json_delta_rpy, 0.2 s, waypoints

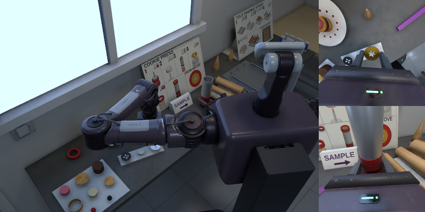R 613 11 42, 88 43 -21, 44 -90 0, 55. L 348 339 119, 12 -1 -99, -14 -99 -1, 47. Base. Camera -514 390 1136, 71 -8 -70, -11 -99 -1

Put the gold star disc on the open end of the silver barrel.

{"right": {"position": {"x": 0.2, "y": -0.2, "z": -0.1}, "rotation": {"roll": -0.1, "pitch": -0.1, "yaw": 0.0}, "grip": 0.39}, "left": {"position": {"x": 29.5, "y": -36.7, "z": 28.1}, "rotation": {"roll": 0.0, "pitch": -5.0, "yaw": -1.7}, "grip": 0.37}}
